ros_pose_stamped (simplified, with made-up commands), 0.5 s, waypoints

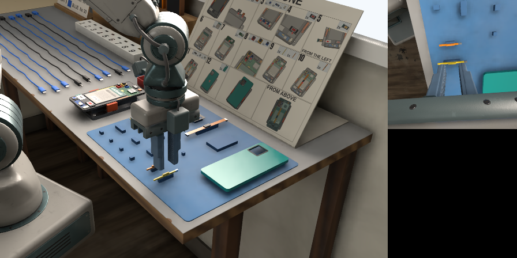R 224 -264 44, 0 0 -100, 95 -31 1, 20. Camera -329 -668 509, 73 46 -50, 55 -84 3
pose: {position: {x: 0.2243, y: -0.2638, z: 0.0443}, orientation: {x: 0.809, y: 0.587, z: 0.001, w: 0.003}}
gripper: {position: 0.0202}

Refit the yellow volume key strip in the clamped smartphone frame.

pose: {position: {x: 0.2243, y: -0.2634, z: 0.0234}, orientation: {x: 0.809, y: 0.587, z: 0.001, w: 0.003}}
